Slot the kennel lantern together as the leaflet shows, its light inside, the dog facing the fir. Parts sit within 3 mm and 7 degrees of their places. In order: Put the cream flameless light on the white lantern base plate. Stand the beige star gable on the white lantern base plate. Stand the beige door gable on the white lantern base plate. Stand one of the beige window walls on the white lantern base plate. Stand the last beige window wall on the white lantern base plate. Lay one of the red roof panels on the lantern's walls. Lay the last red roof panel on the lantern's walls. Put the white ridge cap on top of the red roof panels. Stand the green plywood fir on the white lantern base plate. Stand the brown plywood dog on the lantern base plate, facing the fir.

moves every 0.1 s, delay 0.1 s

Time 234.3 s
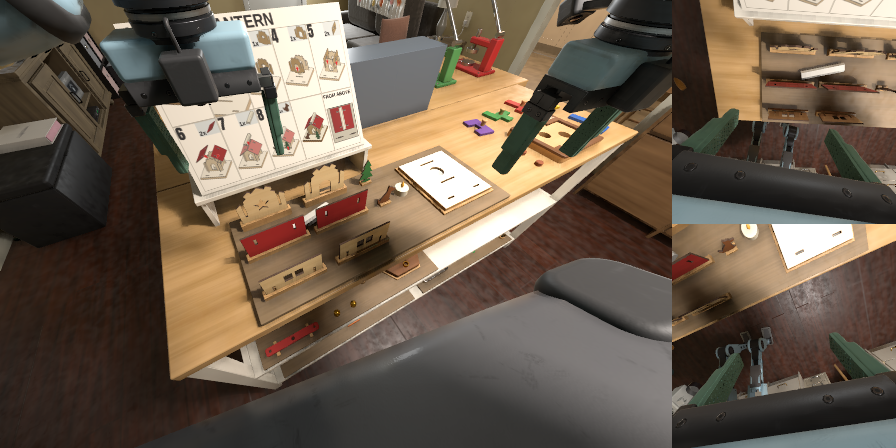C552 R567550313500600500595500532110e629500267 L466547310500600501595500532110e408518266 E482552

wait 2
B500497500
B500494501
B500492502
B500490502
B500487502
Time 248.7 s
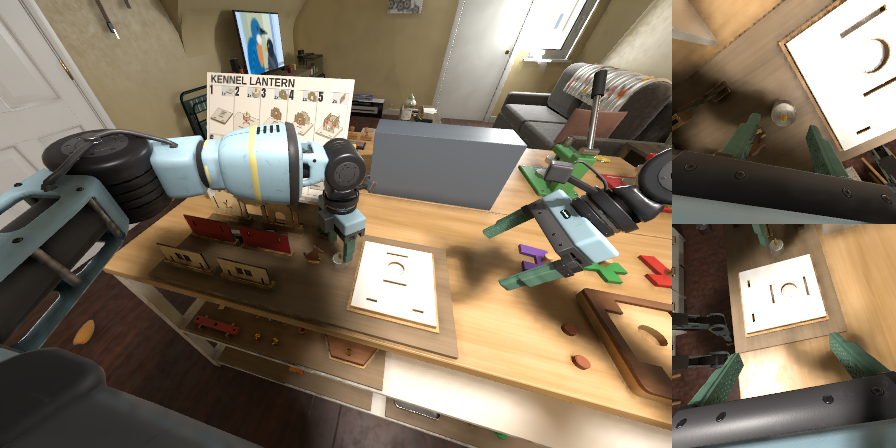C542 R570580314444582514525500597110e631545236 L502602336500600500550500414060e429540312 E515542

L500519500
L500515500e500504500
L501509500
L501504500
L500502500
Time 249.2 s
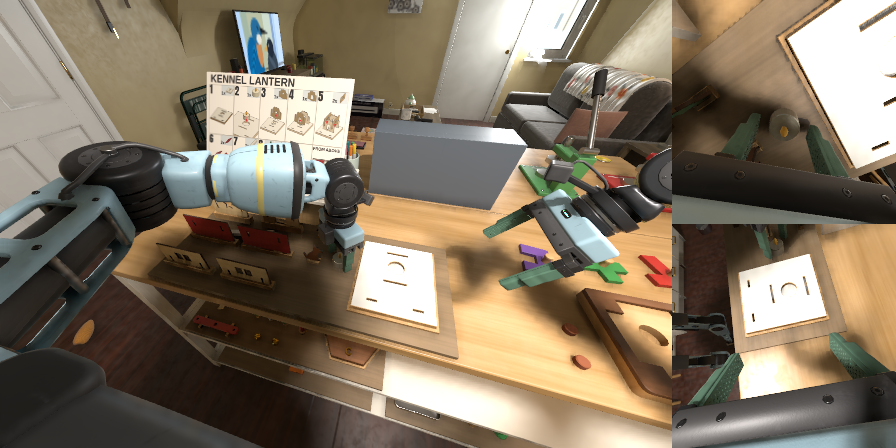C542 R569580314444582514525500597110e631545236 L502611336500600500551500414060e429543312 E515542

hold
hold
L500500500501500500460
L500500500501500500460
L500499500500500500460
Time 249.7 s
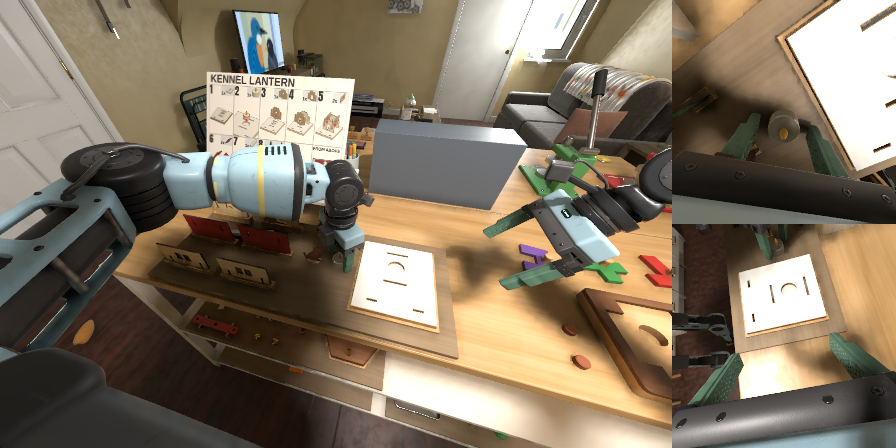C542 R569580314444582514525500597110e631545236 L502611336500600501551501414058e429543312 E515542

L500499500500500500460
L500500500500500500490
L500500500500500500490
L500500500500500500490
L500497500
L500494500
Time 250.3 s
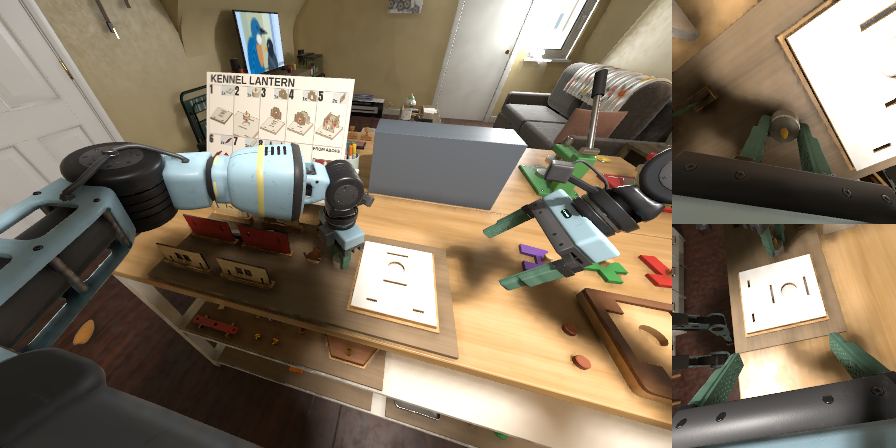C542 R569580314444582514525500597110e631545236 L502611336500600501551501414035e429543312 E515542

L500492500
L500492500
L500494500
L500497500
L500499500
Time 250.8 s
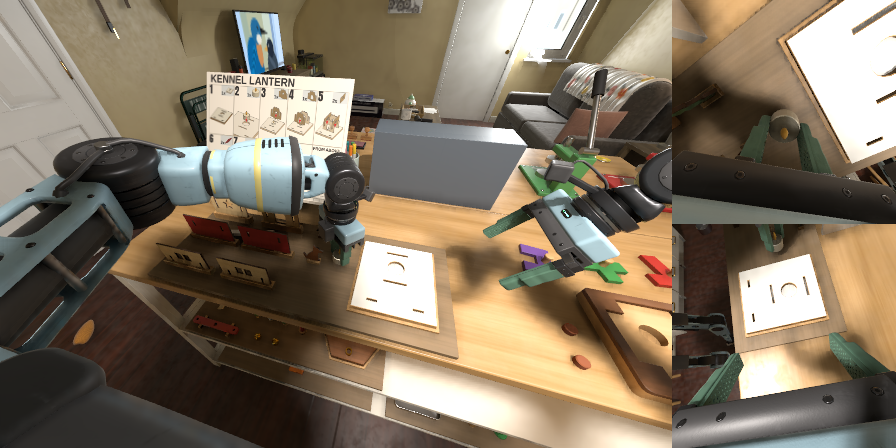C542 R569580314444582514525500597110e631545236 L502607336500600501551501414035e429542312 E515542

hold
hold
L501494500500499500500
L504489499500497500500
L511488498500493500500
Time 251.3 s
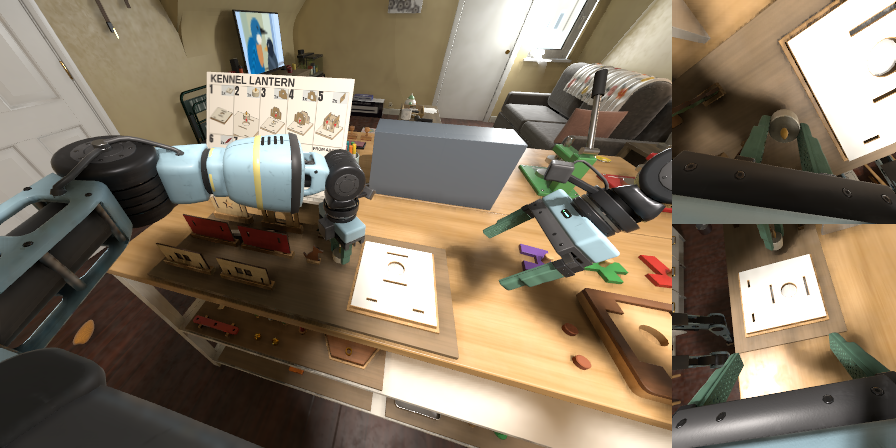C542 R569580314444582514525500597110e631545236 L503605336500600501552501414035e429541312 E515542

L518489497500489500500
L523493495500485500500
L525497494500483500500e522496499
L526499494500483500500e526497499
L525498495500483500500e524499498
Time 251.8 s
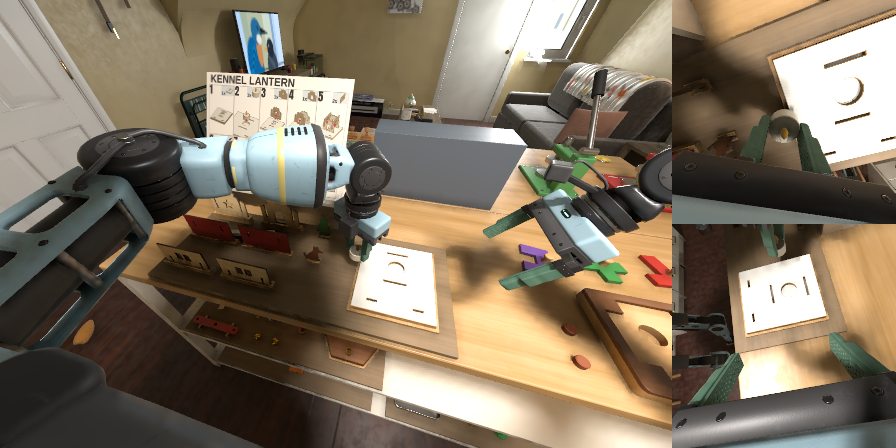C542 R569580314444582514525500597110e631545236 L514601333500600501572501430035e438539312 E515542

L525499495500483499500e525500498
L526498496500483499500e523498496
L525500495500483500500
L525498495500483500500
L523501495500485500500
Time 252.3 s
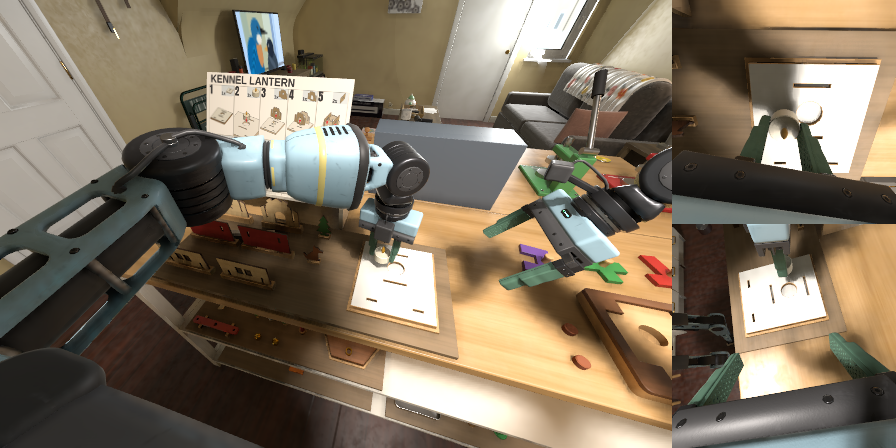C542 R569580314444582514525500597110e631545236 L528601331500600500590500457035e452538310 E515542

L519502496500487499500
L513506497500491499500
L507508499500495500500
L503507500
L502504500
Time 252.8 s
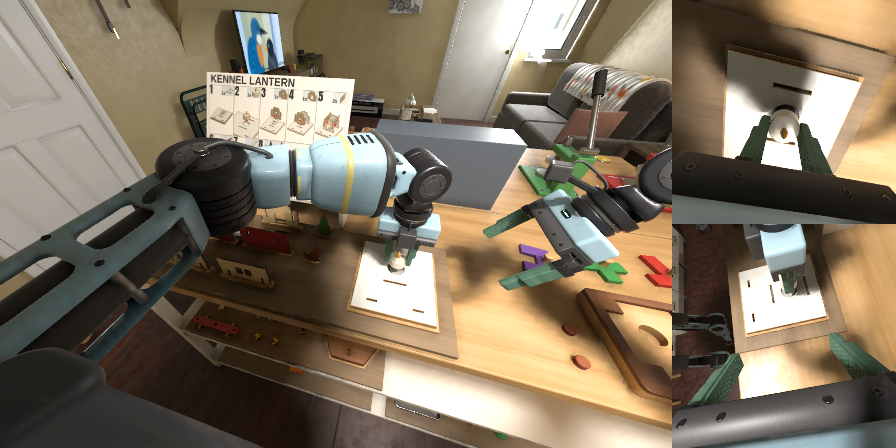C542 R569580314444582514525500597110e631545236 L535603329500600500597500474035e461541308 E515542

L501502499
L500501499
hold
L500500500500499500500
L500500500
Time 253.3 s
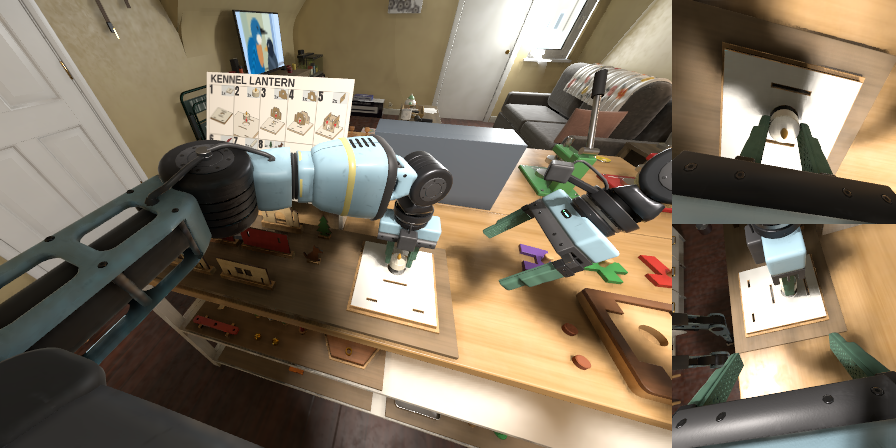C542 R569580314444582514525500597110e631545236 L536604329500600500597500474035e461541308 E515542

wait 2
L500501500
L500502500
L499504500499501500500
L499505500
L500505500
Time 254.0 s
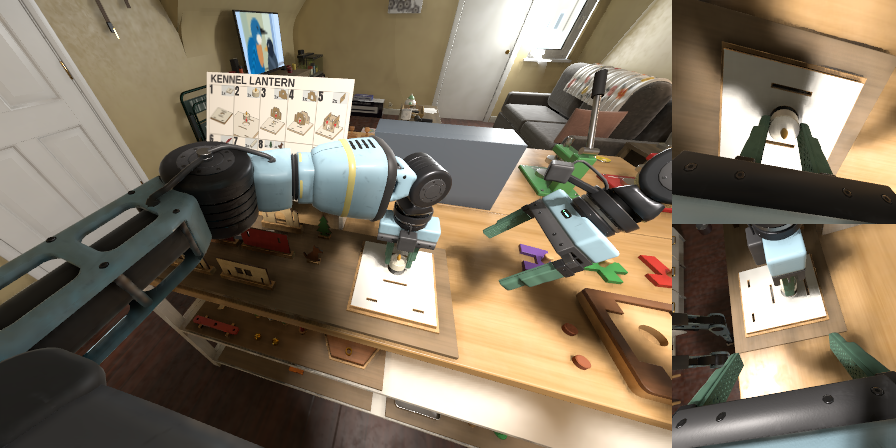C542 R569580314444582514525500597110e631545236 L535606329500600499597499474035e461543308 E515542

L500505500
L500505499
L500505500
L500505500
L500505500
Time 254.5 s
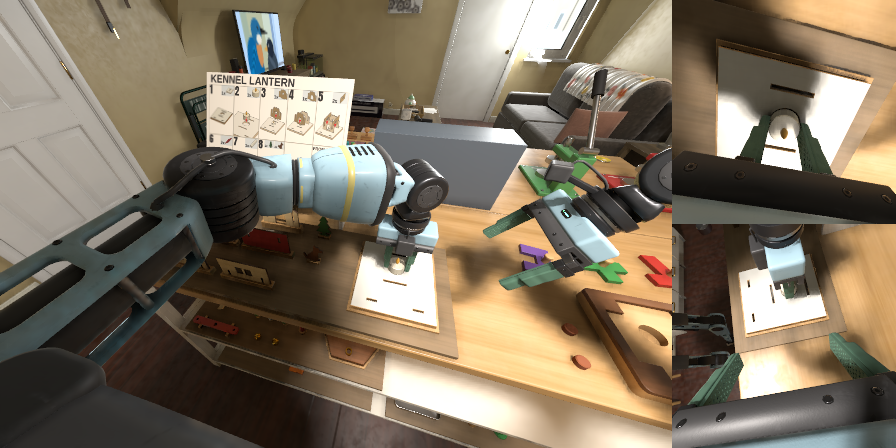C542 R570580314444582514525500597110e631545236 L535608329500600499597499474035e461544308 E515542

L500504500
L500503500
hold
hold
L500500500
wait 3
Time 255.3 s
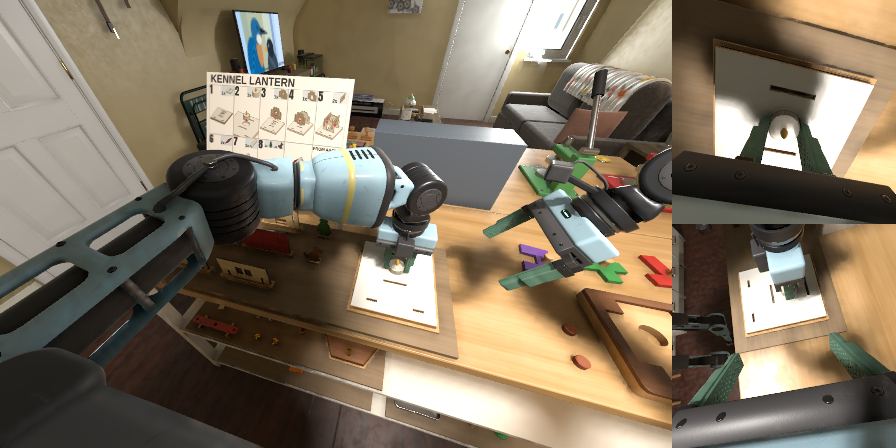C542 R569580314444582514525500597110e631545236 L535609329500600499597499474035e461545308 E515542

L500500500500500500515
hold
hold
hold
L500498500
L500494500
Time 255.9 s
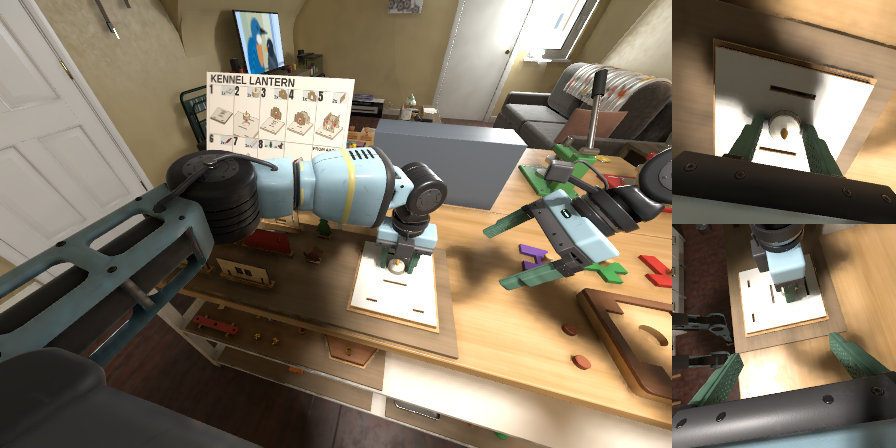C542 R569580314444582514525500597110e631545236 L535609329500600499597499474050e461545308 E515542

L500487500
L500478500
L496472503500502500500
L485471507500506500500
L472477512500511500478
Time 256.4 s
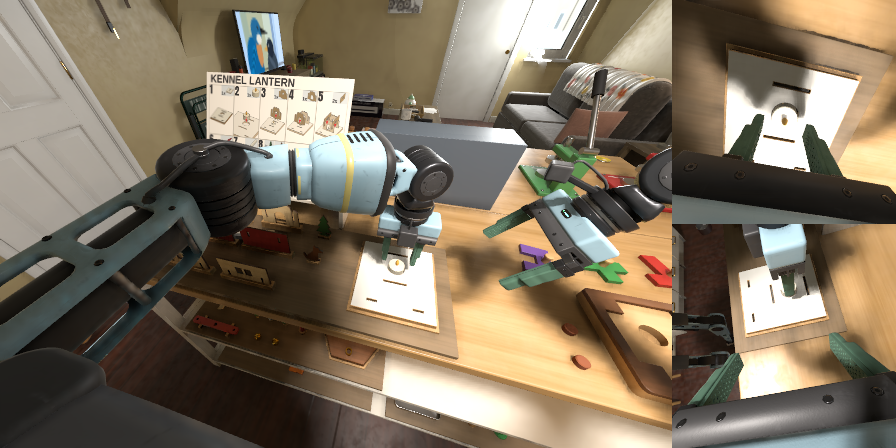C542 R569580314444582514525500597110e631545236 L535600330500600500596499473050e460540308 E515542

L462484517500515500500e466489507
L457490519499517500500e462493506
L455492519499517500500e462496505
L456493519500517501500e463496502
L456492519500518501500
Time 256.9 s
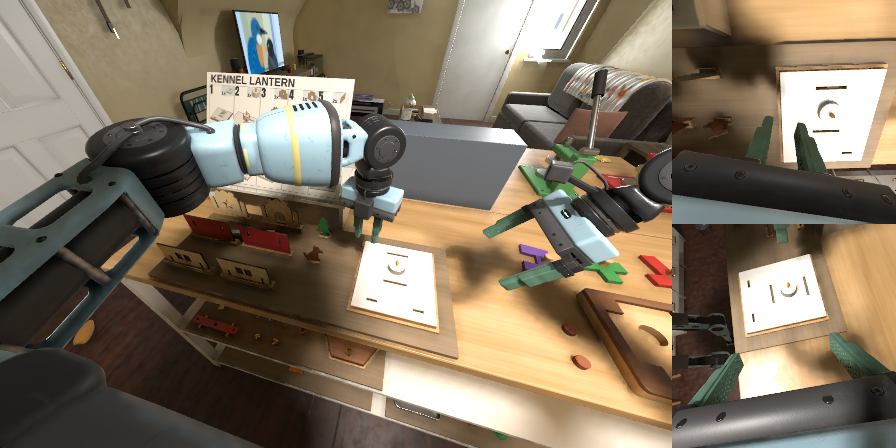C542 R570580314444582514525500597110e631545236 L514592338501600499585499448028e441536311 E515542

L455492519500518500500
L454493519500518500500
L455492519500518500500
L455492519500518500500e469496495
L455493519500518500500
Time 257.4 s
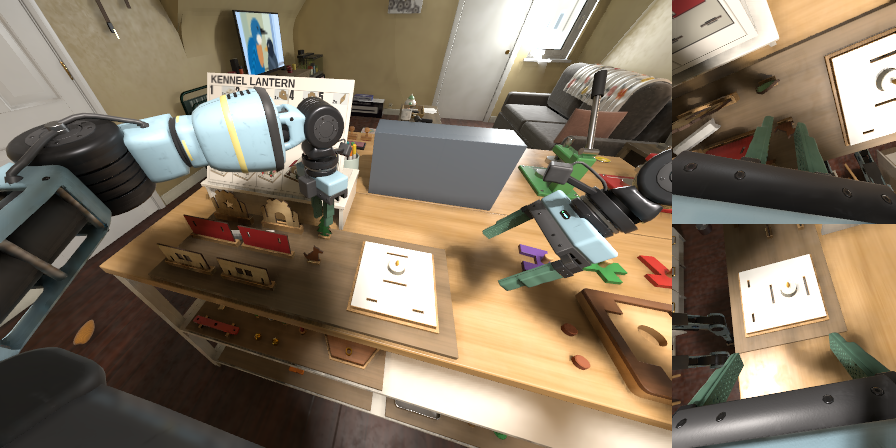C542 R570581314444582514525500597110e631546236 L490588349500600500563500422028e422536311 E515542

L455492519500518500500
L455492519500518500500
L455492519500518500500
L456493518500518500500e481498494
L455493519500518500500e484496493
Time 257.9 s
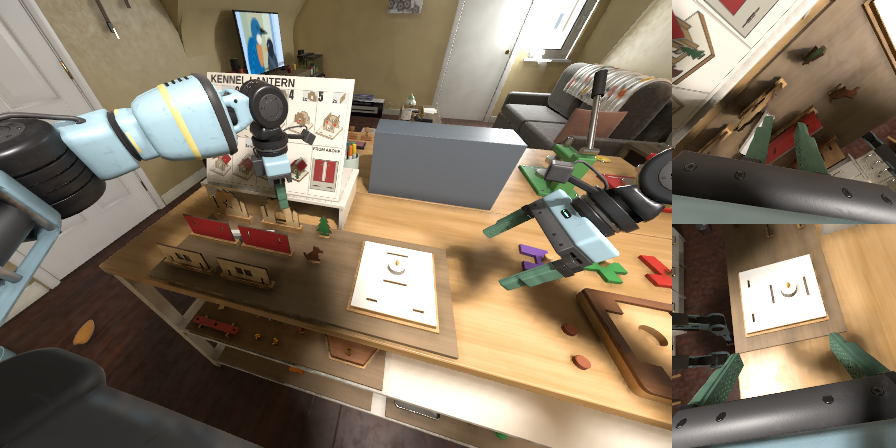C542 R570580314444582514525500597110e631545236 L465583359501600500533500405028e408535307 E515542

L455492519500518500500e486496494
L455492519500518501500
L456491519501518500500
L456494518500518500500
L456495518501517500500
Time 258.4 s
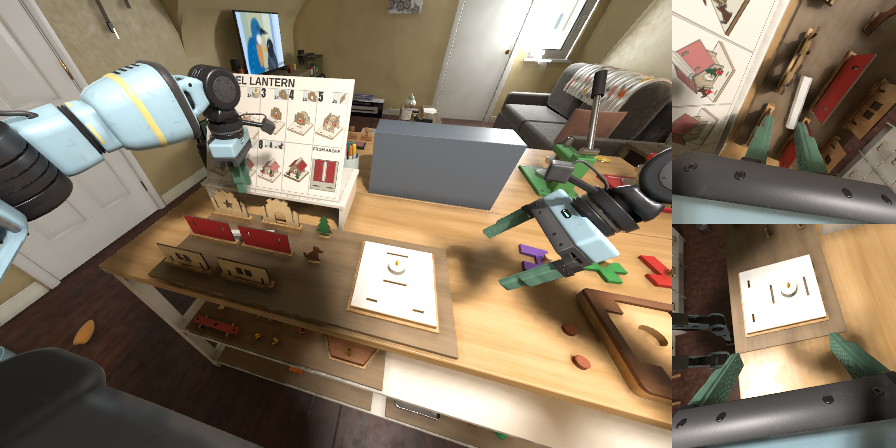C542 R570580314444582514525500597110e631545236 L440579369500600500499500400028e400534304 E515542

L462502516501515500500
L471509512500511500500
L485513507500506501500
L495512503501503501500
L499508501
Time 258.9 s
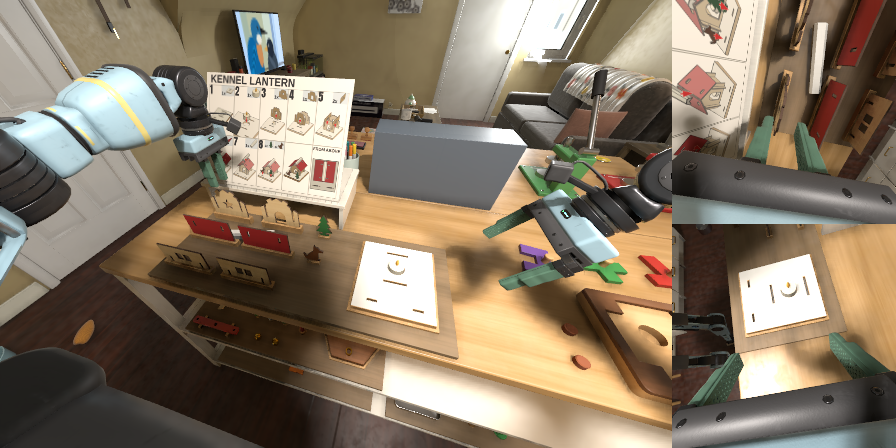C542 R570580314444582514525500597110e631545236 L423581377500600500476500403028e399536304 E515542

L500503500500500500500
L500501500
hold
hold
L501504501
L501510502501500500500e499501500
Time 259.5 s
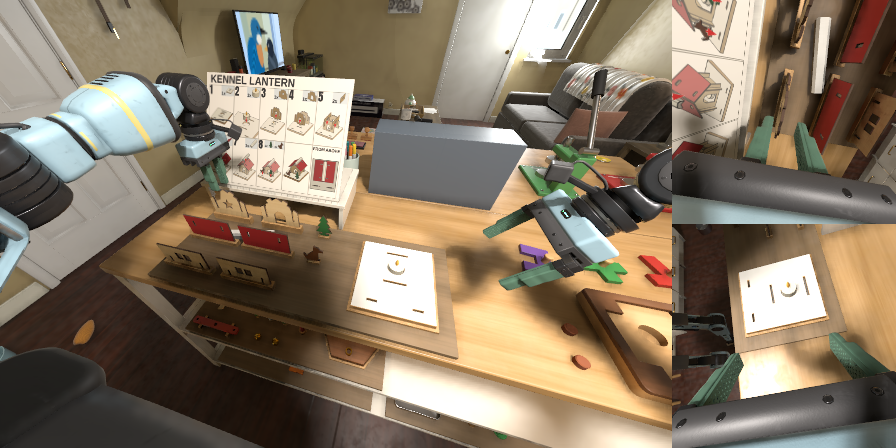C542 R570580314444582514525500597110e631545236 L422583377500600500475500403028e399537304 E515542

L500517502
L500520501
L500519500
L500515499
L500509500
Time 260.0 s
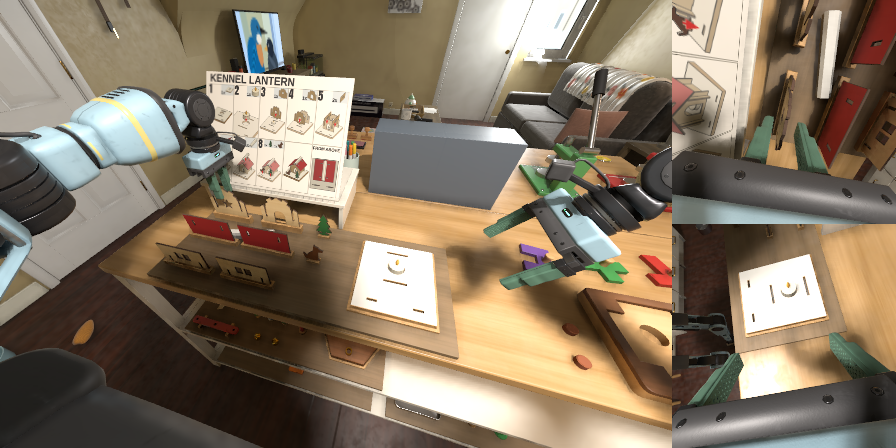C542 R569580313444582514525500597110e631545236 L422591377500600501475501403028e398540303 E515542

L500505500
L500502500
hold
L500500500500500500472
hold
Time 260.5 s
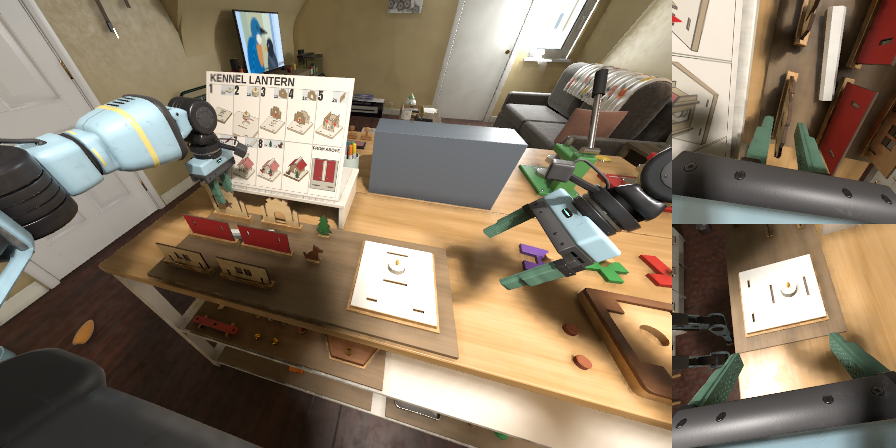C542 R569580313444582514525500597110e631545236 L422594377500600501475501403028e398541303 E515542

hold
hold
hold
L500497500
L500493500
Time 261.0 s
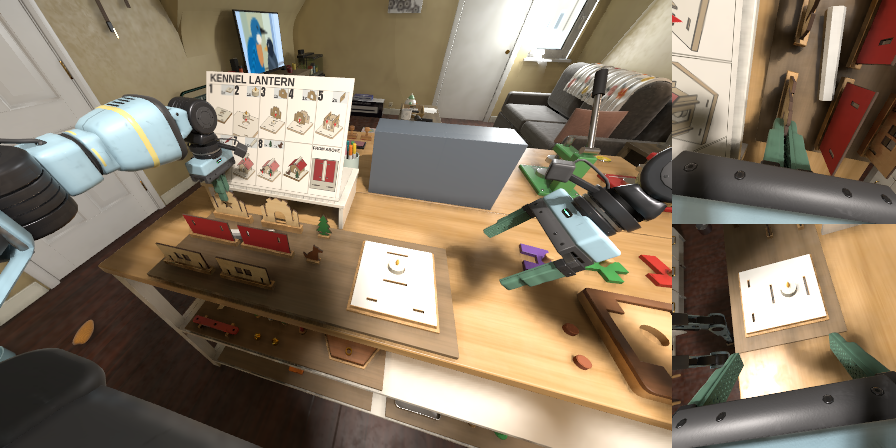C542 R569580313444582514525500597110e631545236 L422594377500600501475501403003e398541303 E515542

L500487500
L500483500
L500484500
L500488500
L500493500
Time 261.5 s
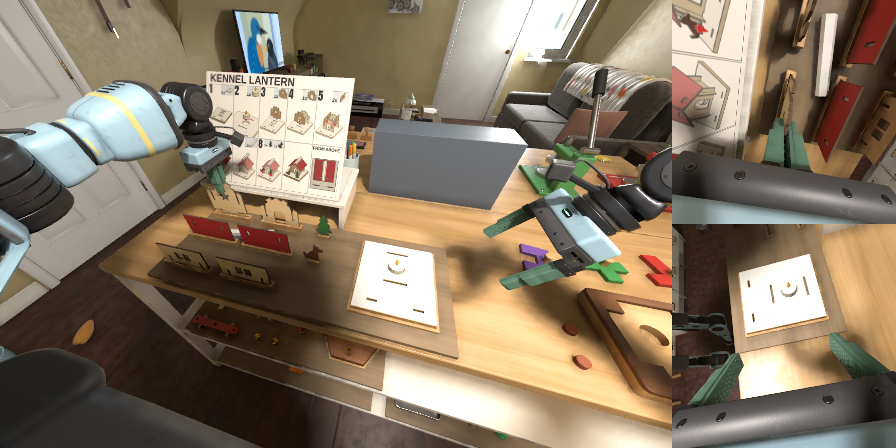C542 R569580313444582514525500597110e631545236 L422586377500600501475501403003e398538303 E515542

L500496500
hold
hold
hold
L500495497
L502489492
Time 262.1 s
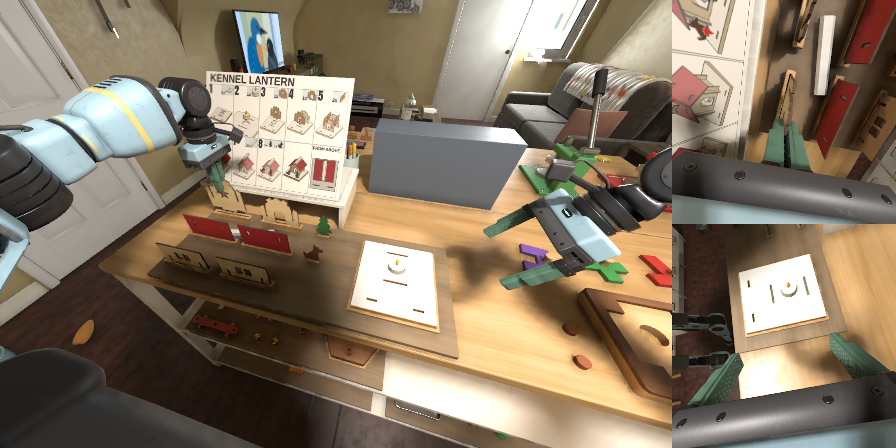C542 R569580313444582514525500597110e631545236 L422585377500600501475501403003e399537303 E515542

L509482485e490490494
L520480480e491488493
L534487480500501500500e498493498
L545497483e509498505
L551500486e515496507
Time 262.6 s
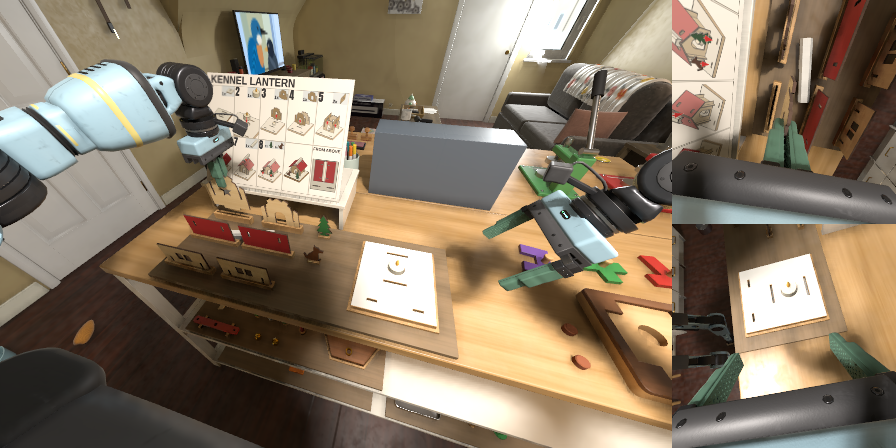C542 R570580314444582514525501597110e631545236 L431578370500600501474501403003e395534301 E515542

L551503486
L550503485
L550504485
L550505485
L551505485e528498509
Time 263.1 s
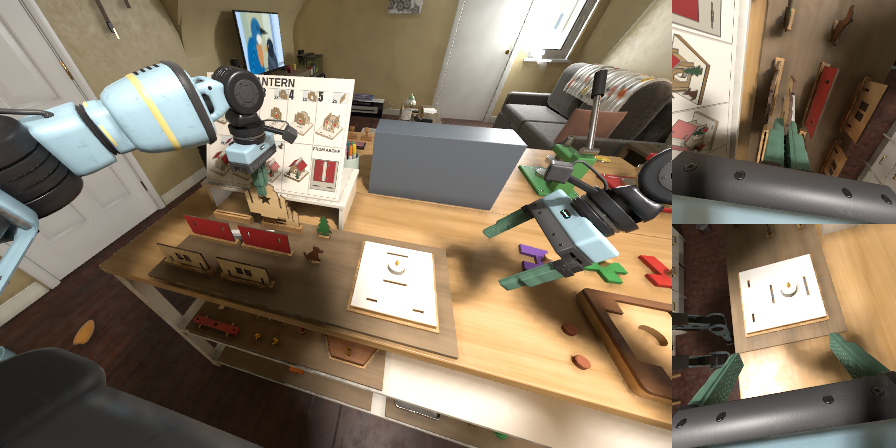C542 R570580314444582514525500597110e631545236 L459579361500600501474501403003e405534306 E515542

L551504485e530495508
L550503486
L549503486
L550503486
L551503486
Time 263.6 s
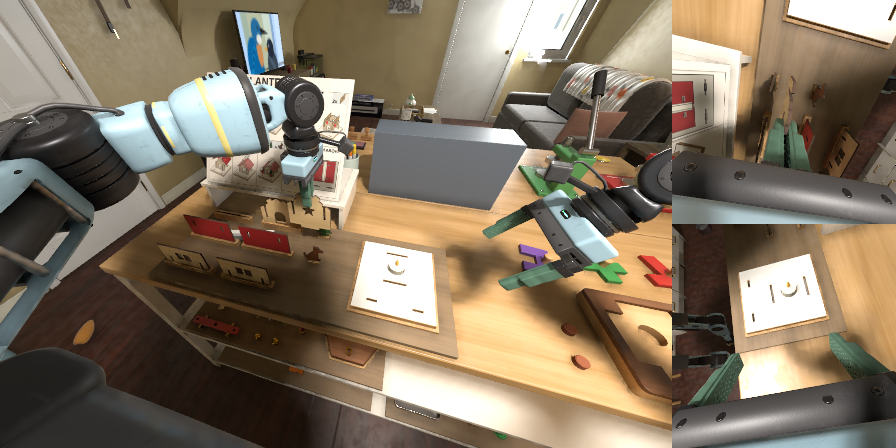C542 R570580314444582514525500597110e631545236 L486581353500600501474501403003e422533310 E515542

L551503486e541499502
L550503486e541498499
L550502486e544499497
L550503486e545501494
L550503486e546503491
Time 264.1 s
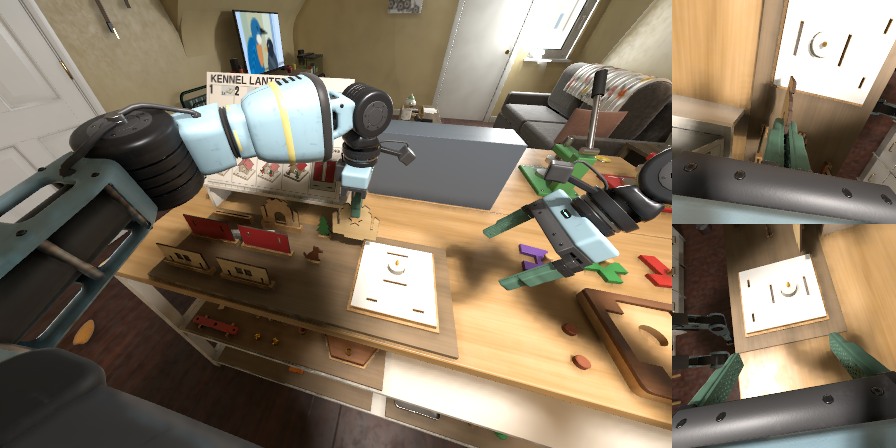C542 R570580314444582514525500597110e631545236 L514583346500600501474501403003e445533311 E515542

L546503486e543503489
L540504488e540504488
L527507493e528505491
L513510497e514505496
L504508499
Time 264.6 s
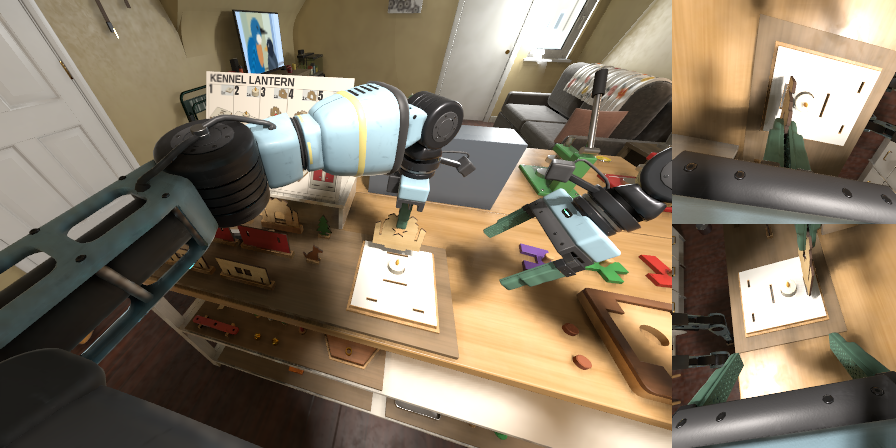C542 R569580313444582514525500597110e631545236 L536585339500600501474501403003e467534305 E515542

L502505499
L501503500
hold
hold
hold
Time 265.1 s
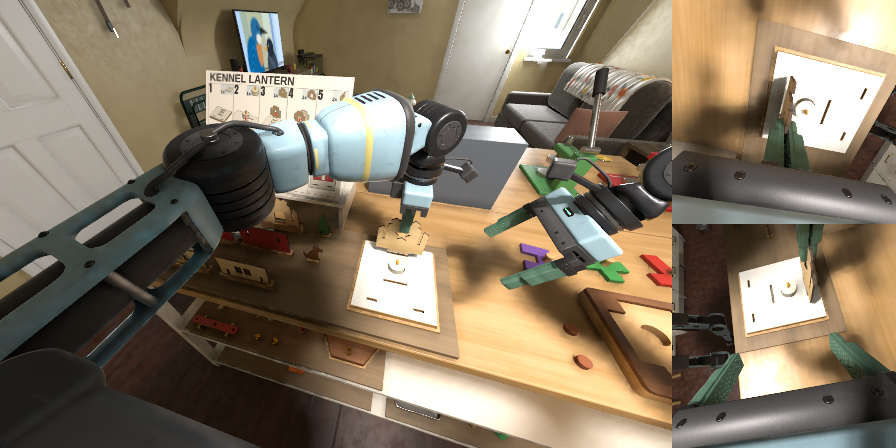C542 R569579313444582514525500597110e631545236 L538587339500600501474501403003e468535305 E515542

hold
L500502500500499500500
L501504501
L501505501
L500504500
L500504500
L500505500
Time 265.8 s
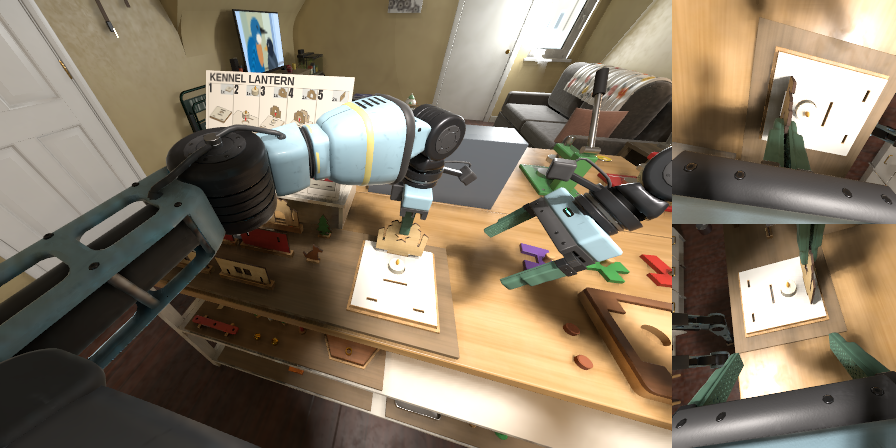C542 R569579313444582514525500597110e631545236 L538589339500600501475501403003e468536305 E515542

L500505500
L500505500
L500504500
hold
hold
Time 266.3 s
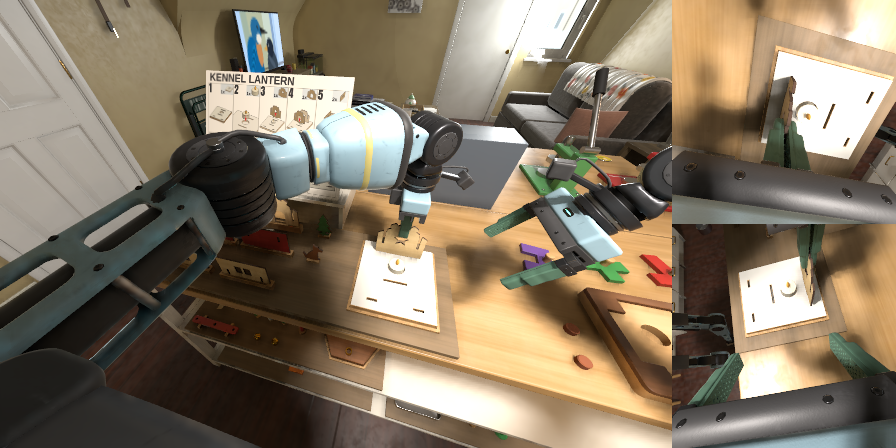C542 R569579313444582514525500597110e631545236 L538591339500600501475501403003e468538305 E515542

L500502500500500500514
L500502500500500500512
hold
hold
L500496500
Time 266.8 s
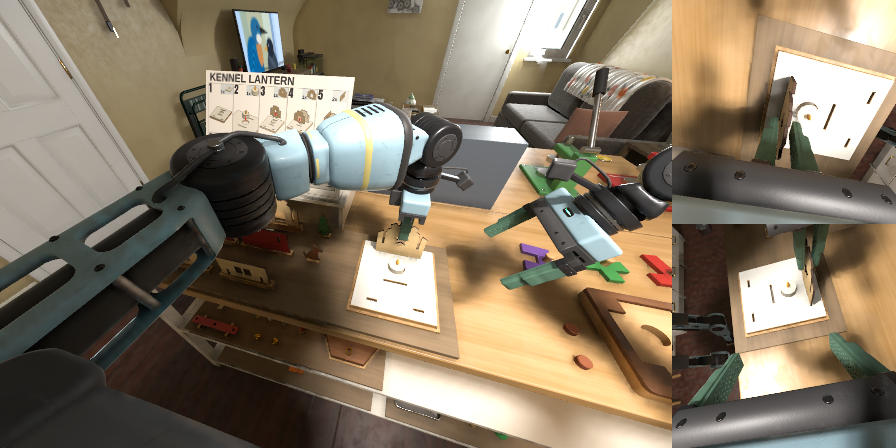C542 R569579313444582514525500597110e631545236 L538592339500600501475501403015e468538305 E515542

L500491500
L500483500
L500476500
L495473501
L487474504
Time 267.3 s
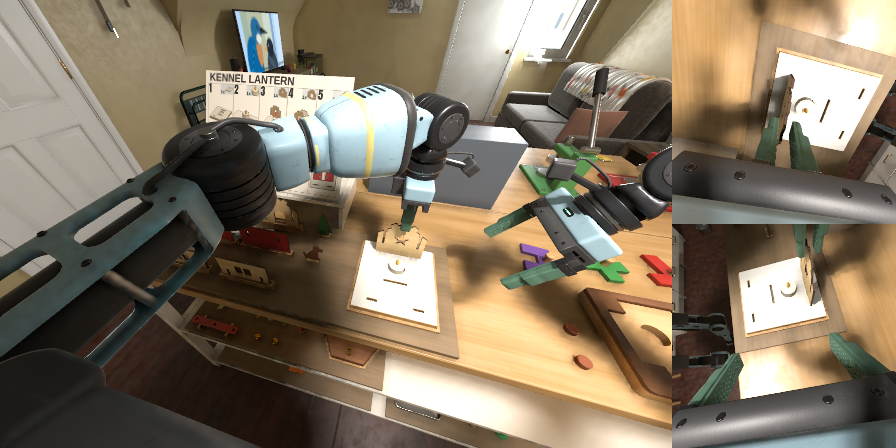C542 R569579313444582514525500597110e631545236 L538583339500600501475501403015e468535305 E515542

L473480510500500500513e475485507
L461491514
L454499517
L452503517
L452501517
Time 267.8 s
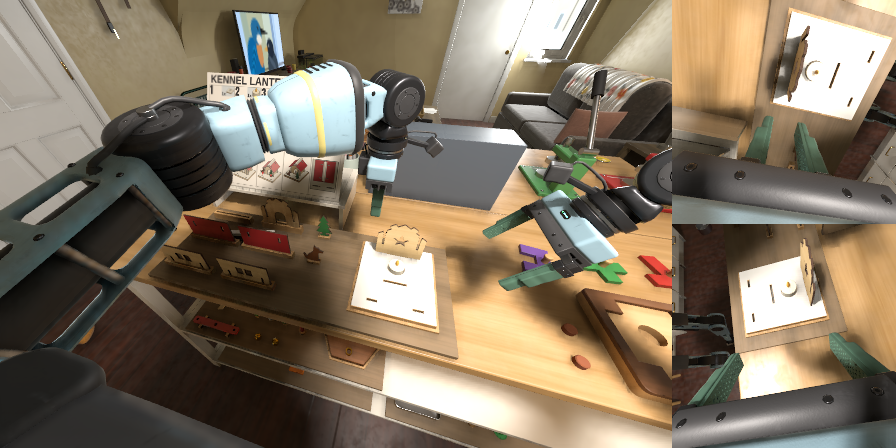C542 R570581314444582514525500597110e631545236 L519578346501600501475501403028e453531309 E515542

L452500517e460499504
L453500517e464497502
L453501517
L453501517
L452500517
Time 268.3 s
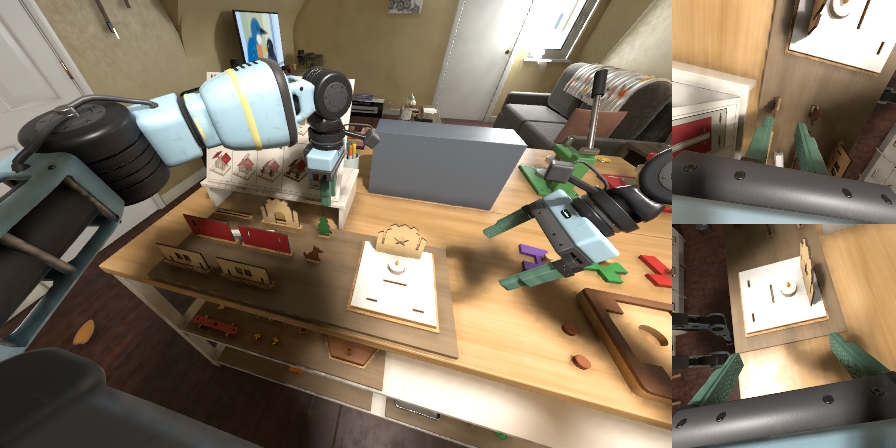C542 R570580314444582514525500597110e631545236 L493578355501600501475501403028e431531311 E515542

L452500517
L453501517e472501495
L456501516e476500495
L460500515e481501496
L470504511e486503497
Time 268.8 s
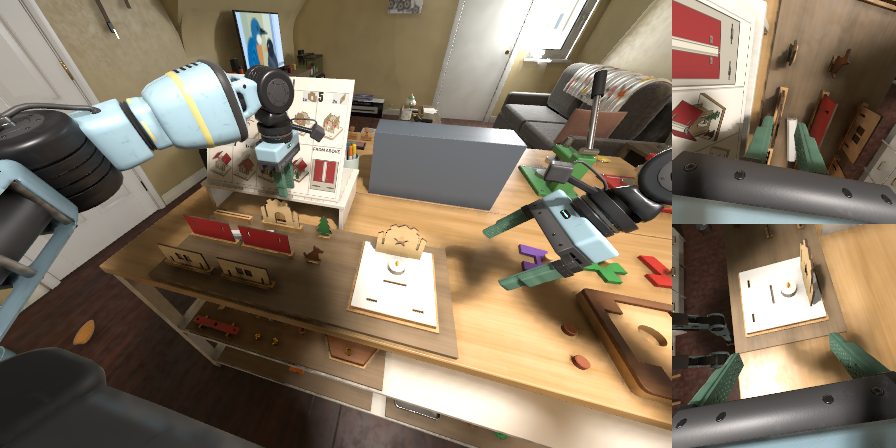C542 R570580314444582514525500597110e631545236 L468579364501600501475501403028e415533309 E515542

R500500500 L483508506e492502498
L493509503e497502500
L498506501e499503501
L499502500
hold
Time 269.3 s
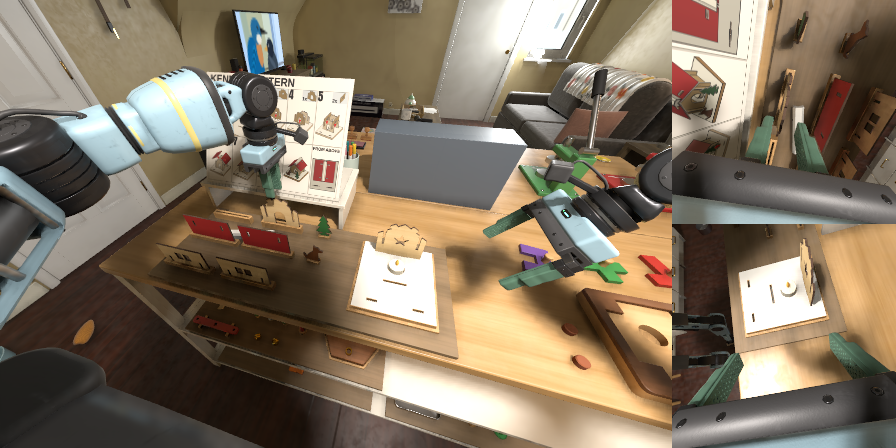C542 R569580314444582514525500597110e631545236 L461582367500600501475501403028e410534308 E515542

L500501500
hold
hold
L501505500
L501510501499501501500
L501518501
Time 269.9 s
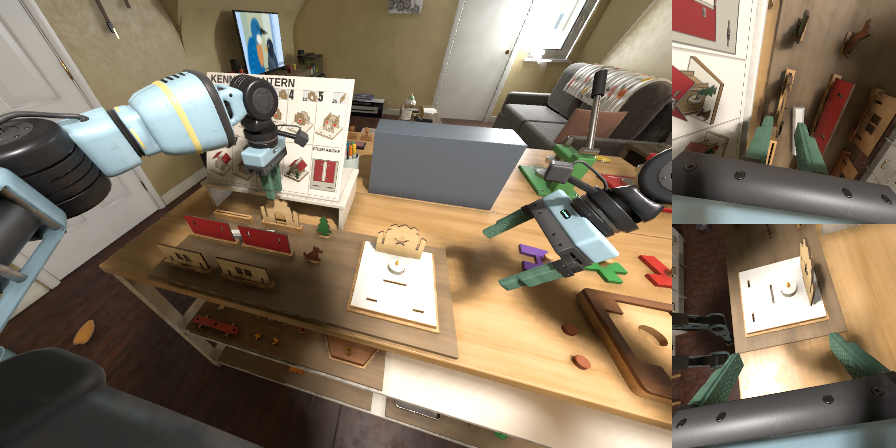C542 R569580314444582514525500597110e631545236 L461583367500600501475501403028e410535308 E515542

L501523500
L500521500
L499516500
L500510500
L500506500
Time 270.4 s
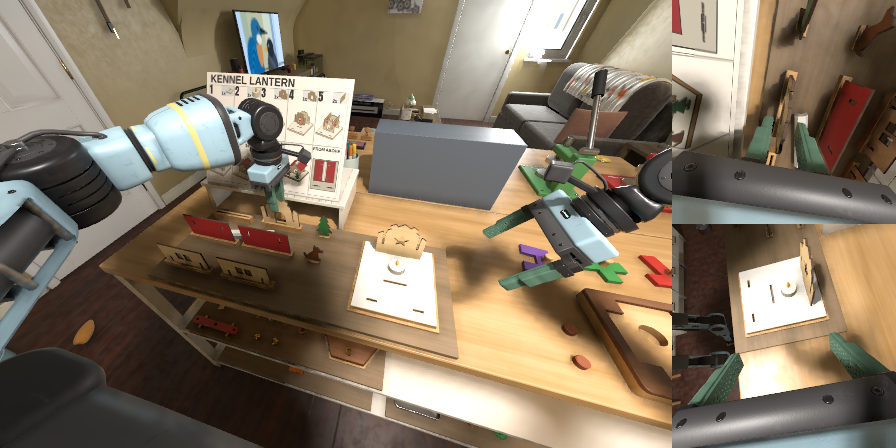C542 R569580314444582514525500597110e631545236 L461593367499600500474500403028e411540309 E515542

L500502500
hold
L500500500500500500471
hold
hold
hold
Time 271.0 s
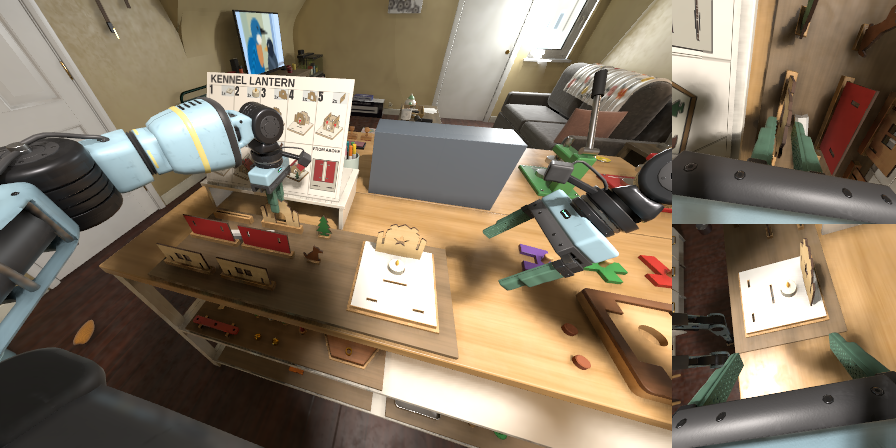C542 R569580314444582514525500597110e631545236 L461594367499600500474500403006e411541309 E515542

hold
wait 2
L500497500
L500492500
L500486500
L500484500
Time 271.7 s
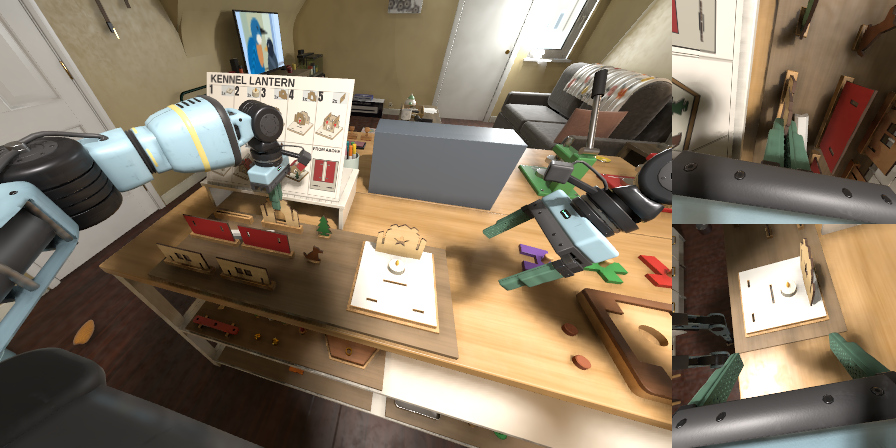C542 R569580314444582514525500597110e631545236 L461593367500600500474500403003e411540308 E515542

L501485500
L501489500e501491499
L500493500
L500496500
hold
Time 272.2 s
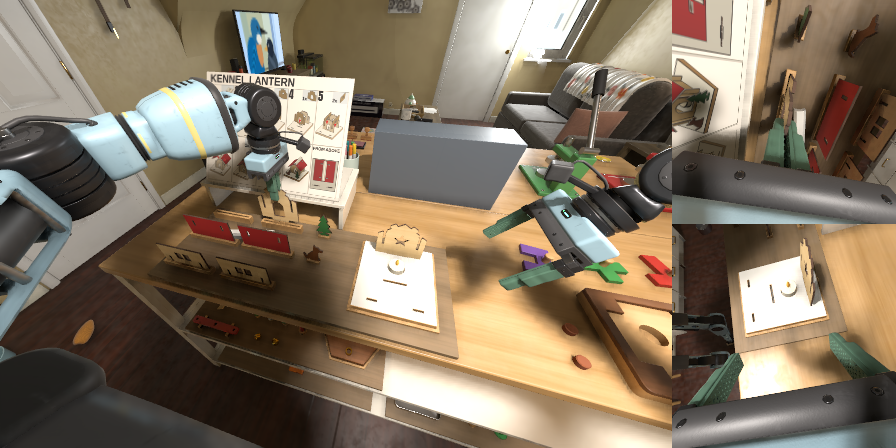C542 R569580313444582514525500597110e631545236 L461586367499600500474500403003e411536308 E515542

L500499500
hold
hold
L501493500
L503486498
L510476493
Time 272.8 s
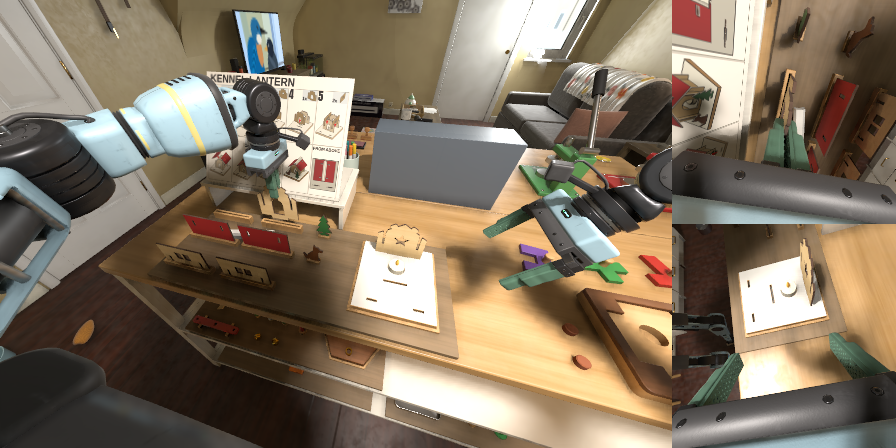C542 R569580313444582514525500597110e631545236 L461583367500600500474500403003e411535308 E515542

L519472487
L532479479
L541492473e514493502
L544501471e517495503
L544505471e518498503
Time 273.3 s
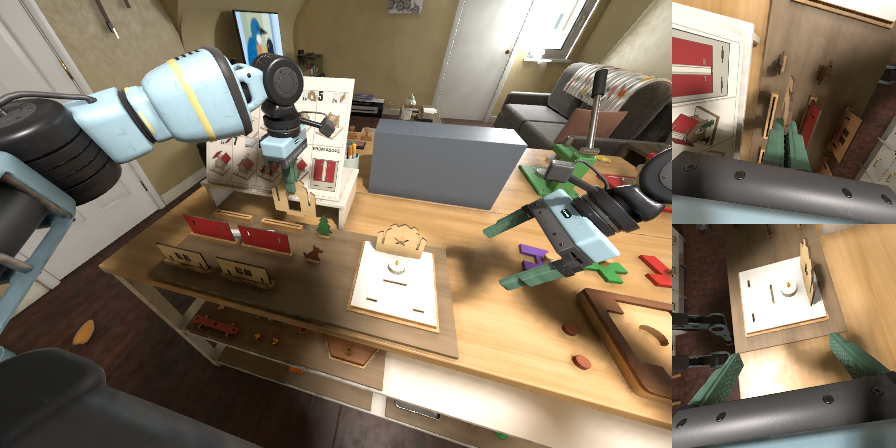C542 R569580314444582514525500597110e631545236 L477574357499600501474500403003e416530309 E515542

L544507470500499499500
L544505470
L545504469
L545504470e528498501
L545504470e532496500
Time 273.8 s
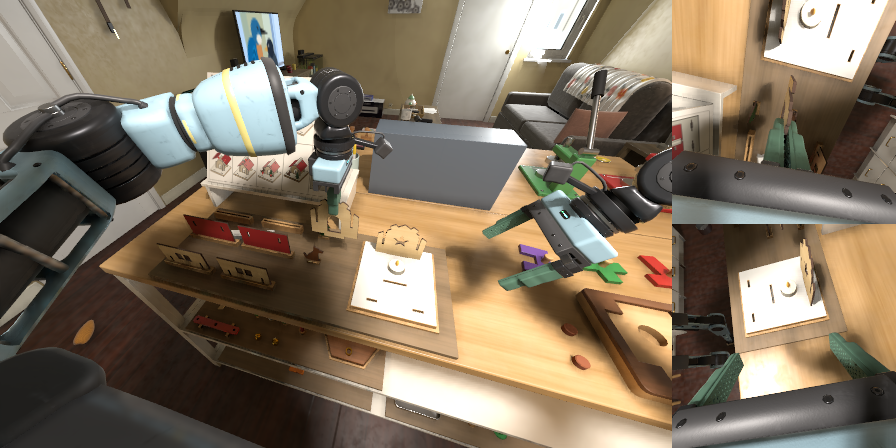C542 R569581314444582514525500597110e631545236 L501577340500600501475501403003e428531311 E515542

L544503470500500499500e532497499
L544503470
L543505471
L539510474
L533514479
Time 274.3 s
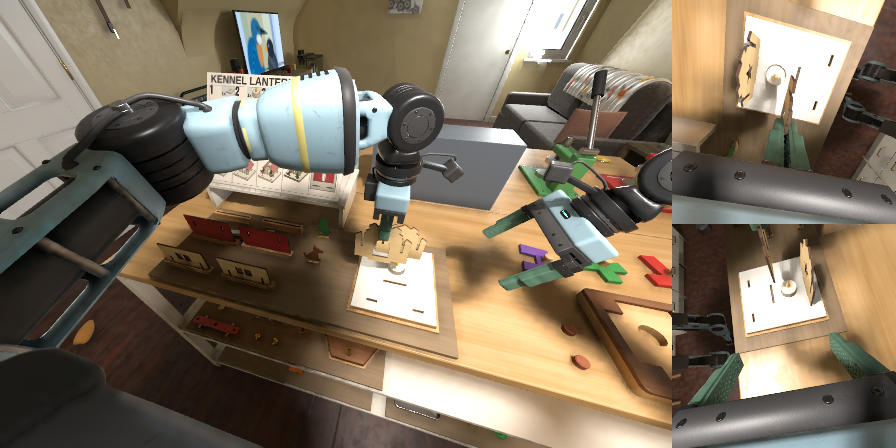C542 R569580314444582514525500597110e631545236 L525580324500600501475501403003e447530310 E515542

L520516487
L508515495e506504500
L502511498
L500505499
L500502500
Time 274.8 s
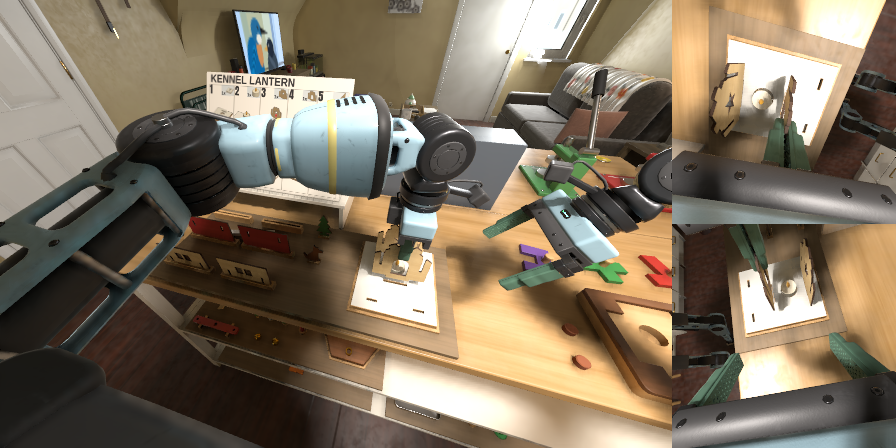C542 R569580314444582514525500597110e631545236 L533587319501600501475501403003e456533309 E515542

hold
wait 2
L500500500
L500502500
L500503500
L500504499501500501500
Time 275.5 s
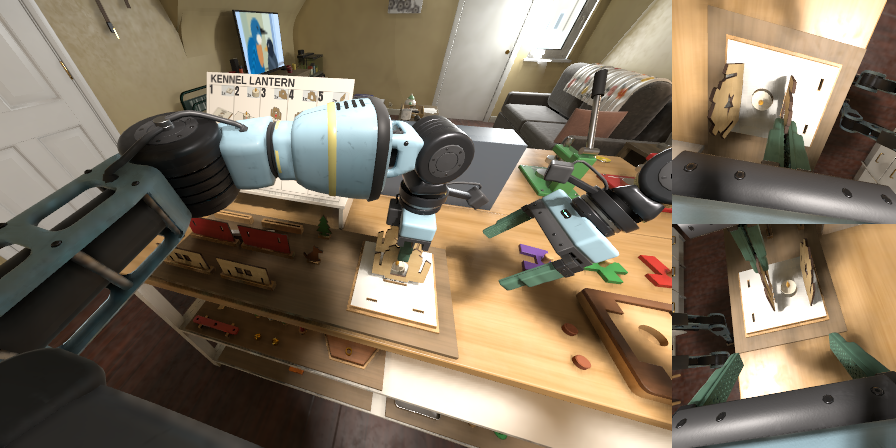C542 R569580314444582514525500597110e631545236 L533588319501600501475501403003e456533309 E515542

L499504499
L499505500
L500506501
L500506500
L500505500
